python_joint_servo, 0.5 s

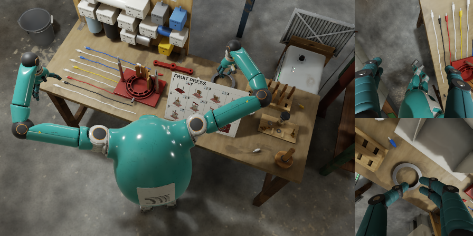R joints 121 107 -99 103 -71 92 98, 395 -464 198, -1 2 -100, -18 98 2, 21, tips 0 -20 145, 12 19 146, -12 19 146. L joints 101 108 -57 97 -68 114 -29, 361 469 315, 1 0 -100, 64 -77 1, 126, tips 0 75 145, 12 -74 147, -12 -74 147. Torso joints 457. Base. Camera -593 0 1771, 43 -9 -90, -15 -99 3
right.servo_j([2.109, 1.863, -1.735, 1.790, -1.239, 1.606, 1.713])
right.gripper.move(0.021)
right.move_thumb(0.000, -0.020, 0.145)
right.move_index(0.012, 0.019, 0.146)
right.move_middle(-0.012, 0.019, 0.146)
left.servo_j([1.761, 1.878, -1.002, 1.701, -1.186, 1.985, -0.514])
left.gripper.move(0.126)
left.move_thumb(0.000, 0.075, 0.145)
left.move_index(0.012, -0.074, 0.147)
left.move_middle(-0.012, -0.074, 0.147)
torso.move(0.457)
base.move(0.000, 0.000, 0.000)

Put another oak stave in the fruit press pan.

right.servo_j([2.144, 2.044, -1.791, 1.609, -1.320, 1.687, 1.705])
right.move_thumb(0.000, -0.020, 0.146)
right.move_index(0.012, 0.018, 0.146)
left.servo_j([1.767, 1.879, -0.997, 1.700, -1.186, 1.991, -0.513])
torso.move(0.456)
